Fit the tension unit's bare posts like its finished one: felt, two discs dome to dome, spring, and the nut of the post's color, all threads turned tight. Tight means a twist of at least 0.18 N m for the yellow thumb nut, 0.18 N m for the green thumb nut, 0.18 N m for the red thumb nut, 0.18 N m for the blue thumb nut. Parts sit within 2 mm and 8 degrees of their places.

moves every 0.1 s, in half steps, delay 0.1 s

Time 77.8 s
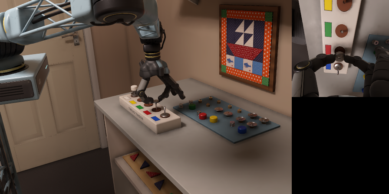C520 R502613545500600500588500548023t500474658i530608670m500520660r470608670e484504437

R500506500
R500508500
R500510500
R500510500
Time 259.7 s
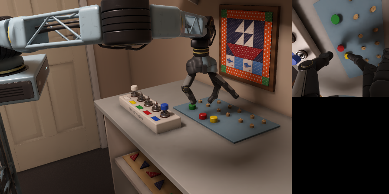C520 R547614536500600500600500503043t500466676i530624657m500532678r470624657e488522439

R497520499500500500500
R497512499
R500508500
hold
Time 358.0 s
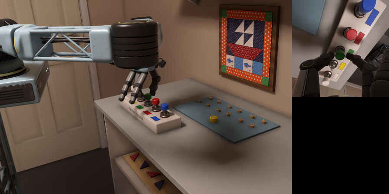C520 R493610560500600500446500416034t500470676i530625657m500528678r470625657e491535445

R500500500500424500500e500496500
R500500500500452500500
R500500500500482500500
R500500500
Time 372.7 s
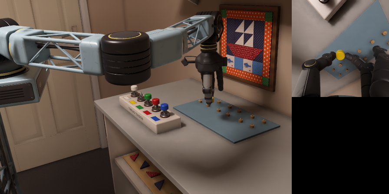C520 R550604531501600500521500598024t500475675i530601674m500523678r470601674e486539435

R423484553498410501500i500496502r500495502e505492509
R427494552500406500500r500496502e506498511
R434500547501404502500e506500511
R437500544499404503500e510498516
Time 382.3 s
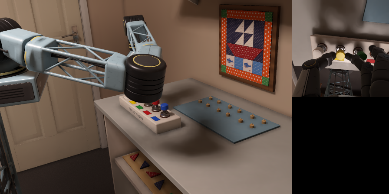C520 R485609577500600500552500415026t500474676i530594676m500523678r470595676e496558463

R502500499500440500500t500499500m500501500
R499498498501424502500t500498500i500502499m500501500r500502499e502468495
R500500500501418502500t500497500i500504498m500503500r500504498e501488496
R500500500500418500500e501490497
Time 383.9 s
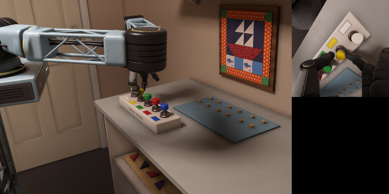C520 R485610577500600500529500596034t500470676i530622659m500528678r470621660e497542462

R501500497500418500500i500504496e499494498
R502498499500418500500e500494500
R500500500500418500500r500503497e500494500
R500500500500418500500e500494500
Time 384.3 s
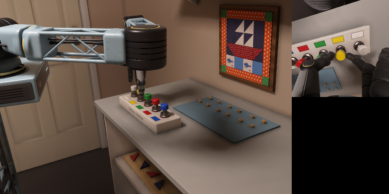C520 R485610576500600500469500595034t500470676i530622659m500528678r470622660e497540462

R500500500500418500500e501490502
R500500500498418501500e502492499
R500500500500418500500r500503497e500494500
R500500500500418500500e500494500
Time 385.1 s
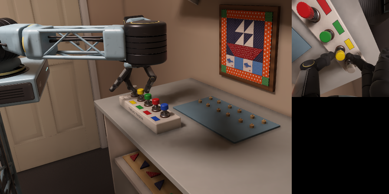C520 R485610576500600500400500504034t500470676i530622659m500528678r470619662e497537462

R501500502500418500500r500503497e501490504
R501500502500418500500e501494502
R500498500500418500500r500503497e500498500
R499500498500420500500r500503497
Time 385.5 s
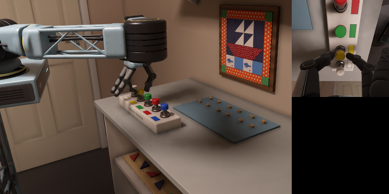C520 R485610577500600500416499446034t500470676i530622659m500528678r470618663e498536462

R498502501500420500500e501494502
R498500501500418500500e501496502
R500500500500418500500e500500500
R500498500500424500500r500506495
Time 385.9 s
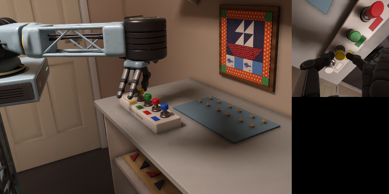C520 R485610577500600499461499408034t500470676i530622659m500528678r470616665e498535462

R500500500500452500500e500500500
R500500500500482500500
Rr500505496
Rr500505496
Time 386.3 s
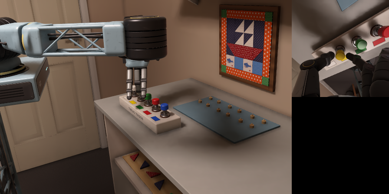C520 R485610577500600499489499401034t500470676i530622659m500528678r470618663e498535462

Rt500502500i500503498m500499500r500506494
R500500500502504499500t500505500m500495500
R500500500500506500500
R500498500500512500500t500505500
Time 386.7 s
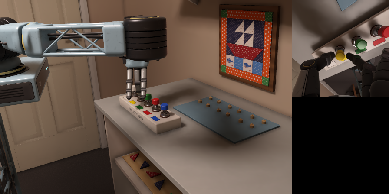C520 R485610576500600500487500401030t500472676i530624658m500525678r470620661e498535462

R501500502500520500500t500499500m500495500
R500500500500538500500t500502499m500497499r500505496e500506500
R502500499500556500500t500506498i500496504m500491497r500503498
R500500500500570500500t500510497i500493506m500487495r500498502e500504500
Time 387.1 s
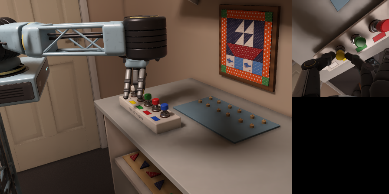C520 R485610577500600500467500406027t500473676i530625657m500523678r470620661e498535462

R500498500500578500500t500510497i500493506m500486495r500493506
R500498500500580500500i500492506m500486495r500492506
R500498500500580500500t500509497i500492506r500491507
R500498500500580500500i500492506r500494504
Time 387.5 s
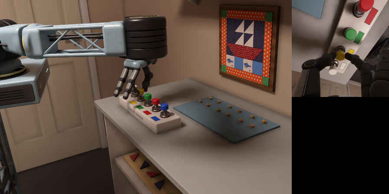C520 R485610576500600500421500438024t500475675i530616664m500522678r470613667e498533462

R500498500500580500500i500492505r500497502
R500498500500580500500i500492505
R500498500500580500500i500492505r500497502
R500498500500580500500i500492505
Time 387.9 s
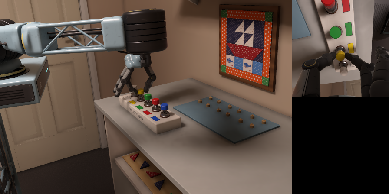C520 R485610576500600500400500493024t500475675i530607670m500522678r470608670e498528463

R500498500500580500500i500493504
R500498500500580500500
R500498500500580500500
R502498499500580500500
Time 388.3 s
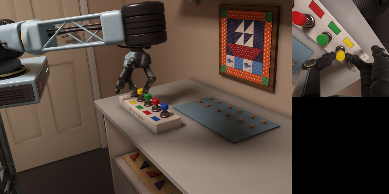C520 R485610576500600500413500549024t500475675i530599675m500522678r470606672e498524463

R502498499500580500500i500498501
R501498497500582500500
R499498498500582500500
R499498498500580500500
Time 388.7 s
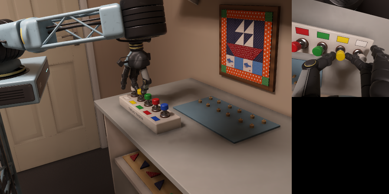C520 R485610576500600500456500590024t500476675i530598675m500523678r470606672e497519464

R502498499500580500500
R502498499500580500500
R501498497500580500500e505590483
R501498497500580500500
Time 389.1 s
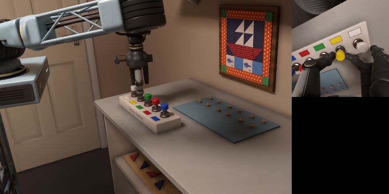C520 R485610577500600500512500599024t500475675i530598676m500523678r470606672e497519464

R501498497500588500500
R499498498499588498500
R499498498499582498500
R501498497500580500500
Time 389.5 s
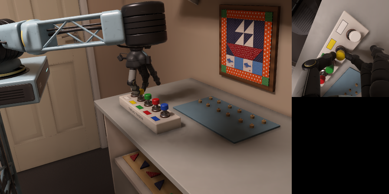C520 R485610577500600500566500575024t500476675i530598676m500523678r470606672e498524463

R501498497500580500500
R501498497500580500500
R499498498500580500500
R499498498500582500500
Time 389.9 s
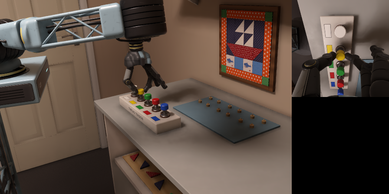C520 R485610577500600500597500526024t500476675i530598676m500523678r470606672e497519464

R501498497500582500500e503590486
R501498497500580500500e500714481
R501500497500588500500t500508498i500499500m500484495e494720489
R501500497500602500500
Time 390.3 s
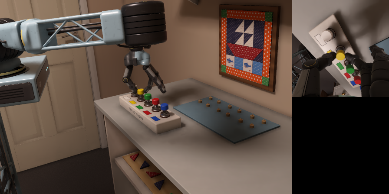C520 R485610577500600500598500478024t500475675i530598676m500523678r470606672e498539462

R501500497500610500500e491594499
R499500498500604500500i500498501e495546504
R499500498498586501500e498520507
R499500498497550499500
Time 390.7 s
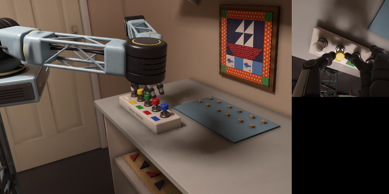C520 R485610577500600500560500420024t500475676i530596676m500522678r470606672e496552462

R500498500499518498500
hold
hold
R497500499500494500500t500507498m500489496
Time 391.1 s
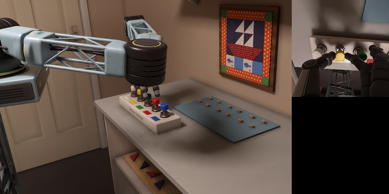C520 R485610577500600500547500412024t500475676i530595677m500522678r470606672e496551462

R497500499500488500500t500502499m500496499
R498498501500474500500t500499500m500501500e501498502
R498500501500458500500
R498500501500440500500t500499500m500501500e501490497
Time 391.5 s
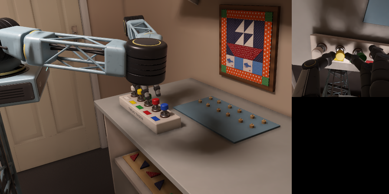C520 R485610577500600500559500419026t500474676i530595677m500524678r470606672e497551462

R500500500500426500500t500499500e501488497
R500500500498418501500t500497500m500502500e502492499
R499500498498416501500t500496500m500503499
R500498500500418500500e501488497
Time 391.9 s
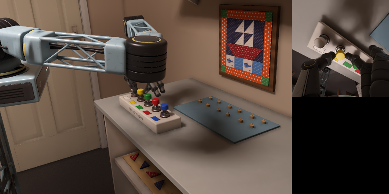C520 R485610577500600500592500461030t500472676i530595677m500525679r470606672e497548462

R500498500500418500500t500498500i500507496r500504497e501494496
R500500500500418500500i500517491r500510493
R500500500500418500500i500519489r500511492e501488502
R497500499500418500500i500518488r500511491e500494500
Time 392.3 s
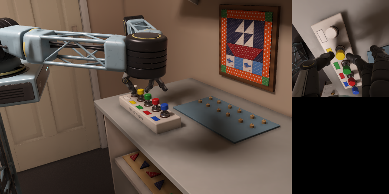C520 R485610577501600500598500521035t500469676i530605672m500527678r470611668e497545462

R499500498500418500500i500513490r500510492e500492500
R499498498500418500500i500511491r500508493e500490500
R500498500500418500500r500506495
R500500500500418500500i500505496e501488502
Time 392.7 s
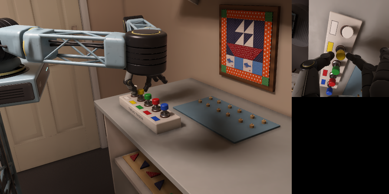C520 R485610577500600500568500573035t500469676i530621660m500528678r470623659e497543462

R502500499498418501500r500504496e501494497
R502500499498418501500r500504496e501498502
R500500500500418500500
R498500501500418500500e501490496
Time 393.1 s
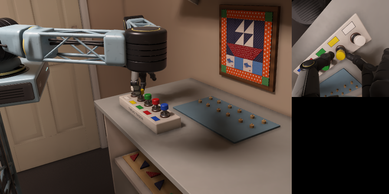C520 R485610576500600500514500599035t500469676i530625657m500528678r470622659e497541462

R500498500500418500500e501494496
R502500499500418500500r500504496e500494500
R502500499500418500500e500492500
R500500500500418500500e500494500
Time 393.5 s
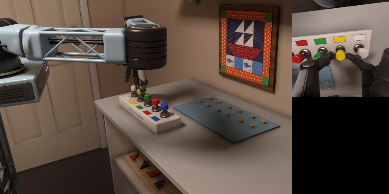C520 R485610576500600500455500589035t500469676i530625657m500528678r470622659e497540462

R500500500498418501500r500503497e501496504
R500500500498418501500
R500500500500418500500e501488502
R499500498500418500500r500503497e500494500
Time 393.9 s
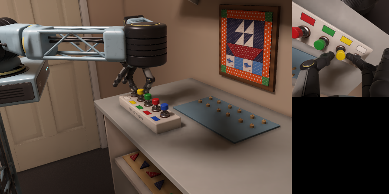C520 R485610576500600499412500548035t500469676i530625657m500528678r470621660e498538462

R500498500500418500500e500498500
R500498500500418500500e500494500
R500500500500418500500e500494500
R500500500500418500500r500503497e500496500
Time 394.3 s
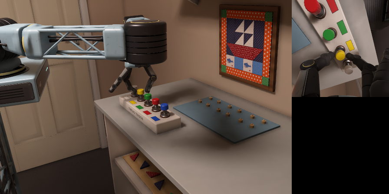C520 R485610576500600499401500489035t500469676i530625657m500528678r470621661e498537462

R501500502500418500500
R501500502500418500500e501494502
R500500500500418500500r500503497e500498500
R500500500500418500500e500500500
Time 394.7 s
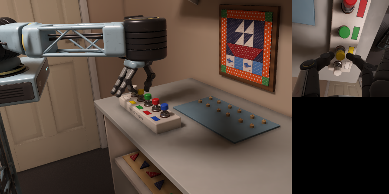C520 R485610577500600500424500435035t500469676i530625657m500528678r470620661e498536462

R500498500500418500500r500503497
R498500501500418500500r500503497e500496500
R498500501500424500500r500503497
R500500500500452500500r500503497e503500501
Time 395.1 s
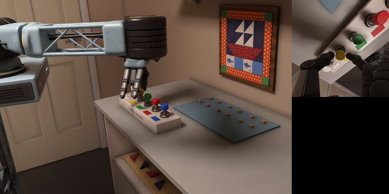C520 R485610577500600500475500403035t500469676i530625657m500528678r470618663e498534462

hold
hold
hold
R500500500500502500500t500503500m500499501r500509492
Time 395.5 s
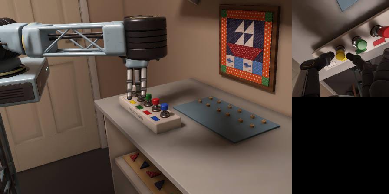C520 R485610577500600500489500401035t500469676i530625657m500528678r470616665e498534462

R500500500500506500500t500506500m500496501
R499500498500512500500
R499500498500520500500t500506500m500494500
R500500500500538500500t500501500m500494500e500502500
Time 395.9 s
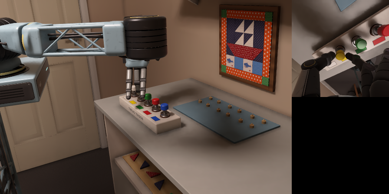C520 R485610577500600500483500402028t500473676i530625657m500524679r470620661e498534462

R500500500500558500500m500498499e500506500
R500500500500572500500t500505498i500499501m500494497r500504496e500508500
R500500500500578500500t500509497i500495504m500488496r500501500e500506500
R500500500500578500500t500512496i500492507m500484494r500496503e500506500
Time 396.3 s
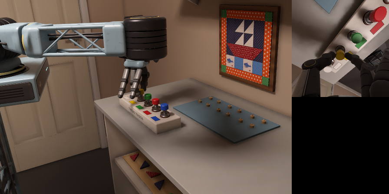C520 R485610577500600500442500418025t500474676i530625657m500523678r470620661e498535462

R500500500500580500500i500492506m500485495r500493505e500504500
R499500498500580500500i500492506r500492506e499506498
R499498498500580500500i500492506r500492506e499506498
R499498498500580500500i500492505r500492505e499506498
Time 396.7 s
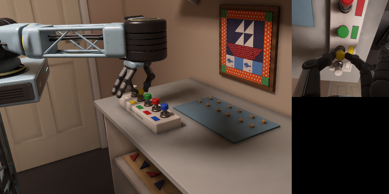C520 R485610576500600500407500464024t500475676i530615665m500522678r470613666e498536462

R500500500500580500500i500492505r500492505e500504500
R499500498500580500500i500492505r500493504e499504498
R499498498500580500500i500492505r500493504e499506498
R501498497500580500500i500492505r500494503e499508496
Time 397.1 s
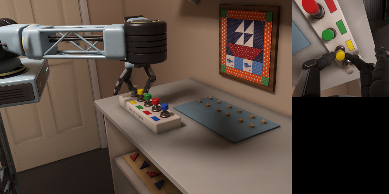C520 R485610577500600500402500522024t500475676i530606671m500522678r470604672e498538462

R501500497499580498500e499510498
R499500498499580498500i500496502r500496502
R499500498500580500500e499506498
R499498498500582500500r500496501e499510498
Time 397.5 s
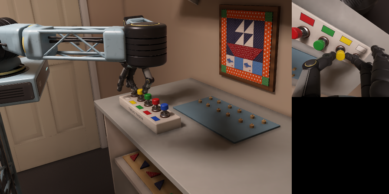C520 R485610577500600500431500572024t500476676i530599675m500523678r470599675e497539462

R499498498500582500500
R499500498500580500500t500509497i500498500r500498501e499504498
R499498498500580500500e499508498
R499498498500580500500e499510498
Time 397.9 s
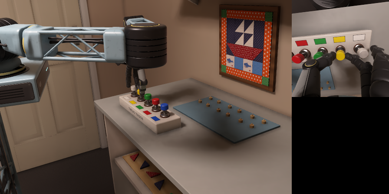C520 R485610577500600500484500599024t500476676i530597676m500523678r470595676e497541462

R499500498500580500500i500498501r500499500e499510503
R499498498500580500500e499506498
R499498498500580500500e499506498
R499498498500580500500e499512503
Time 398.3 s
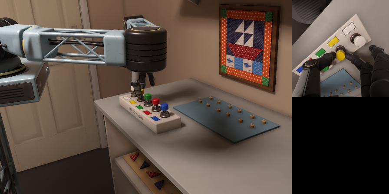C520 R485610577500600500541500591024t500476676i530595676m500523678r470594676e497543462

R499498498500580500500
R499500498500582500500e499508504
R499498498498582501500e500510500
R501498497498580501500e499514504
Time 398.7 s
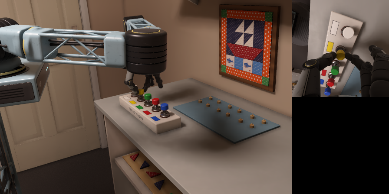C520 R485610577500600500585500552024t500476676i530594677m500523678r470594676e497545462

R499500498500580500500
R499498498500580500500e499508498
R499498498500580500500e499512503
R499498498500580500500e498516501
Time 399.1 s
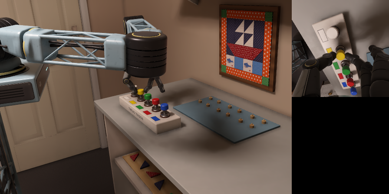C520 R485610577500600500600500496024t500476676i530594677m500523678r470594676e497547462

R499498498500580500500
R499498498500582500500e499512503
R499498498500582500500
R499498498500580500500e498516501
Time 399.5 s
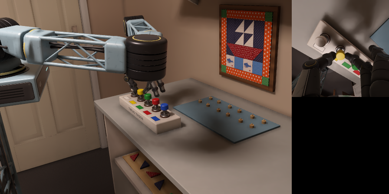C520 R485610577500600500580500440024t500476676i530594677m500523678r470594676e497549462

R499498498500574500500
R499500498500548500500
R499498498
hold
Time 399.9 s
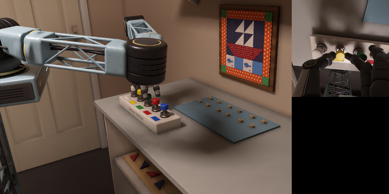C520 R485610577500600500548500412024t500475676i530594677m500522678r470594676e497551462

hold
R499498498500496500500t500508497m500489496
R500498500500488500500t500503499m500496499e500502500
R500498500500474500500t500499500m500501500
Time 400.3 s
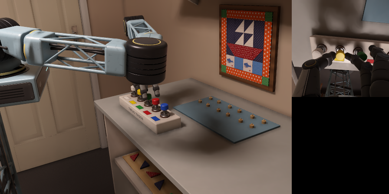C520 R485610577500600500550500414024t500475676i530594677m500522678r470594676e497551462

R497498499500458500500e500498500
R497500499500438500500t500499500m500501500
R500500500500424500500t500499500e501488497
R500500500500418500500t500497500m500502500e501490502
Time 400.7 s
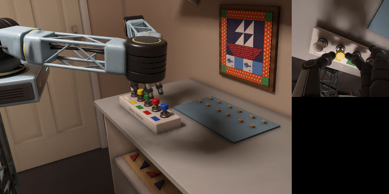C520 R485610577500600500581500441028t500473676i530594677m500525678r470595676e497549462

R500500500500418500500t500495500m500504500e501490502
R500500500500418500500t500497500e501486497
R500498500500418500500i500509496r500509496e501490502
R499500498500416500500i500519490r500519490e500492500
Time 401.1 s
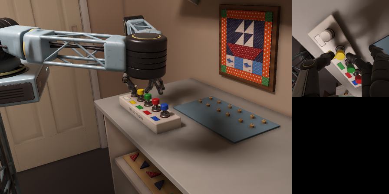C520 R485610577501600500600499498035t500470676i530595676m500528679r470596676e497546462

R499500498500416500500i500523486r500520489e500490500
R499500498498418501500i500520486r500517488e501492497
R500500500498418501500r500513490
R500500500500418500500i500508493r500509492e501488502
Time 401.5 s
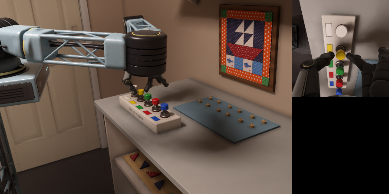C520 R485610576500600499583500556035t500470676i530619661m500528679r470618663e497544462

R500498500500418500500i500505496r500507495e501492496
R500500500501418502500e499498498
R500500500500418500500
R500500500500418500500e501488502
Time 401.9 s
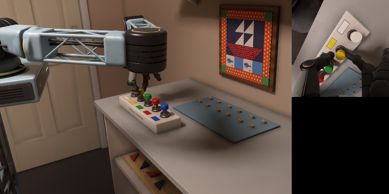C520 R485610577500600500536500593035t500470676i530625657m500528679r470624657e497542462

R499500498500418500500e500494500
R500500500500418500500e500496500
R500500500500418500500e501490502
R500500500500418500500e501490502
